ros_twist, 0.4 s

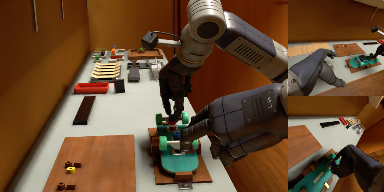R 497 -162 66, 0 0 -100, 46 -89 0, 13, tips 15 27 124, 16 67 125, 6 44 74, -10 40 66, -21 39 60. L 406 153 120, 10 -70 -70, -99 -14 0, 91, tips 15 6 124, 24 -100 125, 6 -101 125, -10 -40 66, -21 -39 59. Base. Camera 459 704 331, 11 -96 -26, -99 -11 -3

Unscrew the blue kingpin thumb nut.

right_twist: {linear: {x: 0.000, y: -0.001, z: -0.003}, angular: {x: 0.01, y: 0.01, z: -0.60}}
right_gripper: {position: 0.013}
right_thumb: {thumb_x: 0.000, thumb_y: 0.000, thumb_z: 0.000}
right_index: {index_x: 0.000, index_y: 0.000, index_z: 0.000}
right_middle: {middle_x: 0.000, middle_y: 0.000, middle_z: 0.000}
right_ring: {ring_x: 0.000, ring_y: 0.000, ring_z: 0.000}
right_little: {little_x: 0.000, little_y: 0.000, little_z: 0.000}
left_twist: {linear: {x: 0.000, y: 0.000, z: 0.000}, angular: {x: 0.00, y: 0.00, z: 0.00}}
left_gripper: {position: 0.091}
left_thumb: {thumb_x: 0.000, thumb_y: 0.000, thumb_z: 0.000}
left_index: {index_x: 0.000, index_y: 0.000, index_z: 0.000}
left_middle: {middle_x: 0.000, middle_y: 0.000, middle_z: 0.000}
left_ring: {ring_x: 0.000, ring_y: 0.000, ring_z: 0.000}
left_little: {little_x: 0.000, little_y: 0.000, little_z: 0.000}
cmd_vel: {linear: {x: 0.000, y: 0.000}, angular: {z: 0.000}}
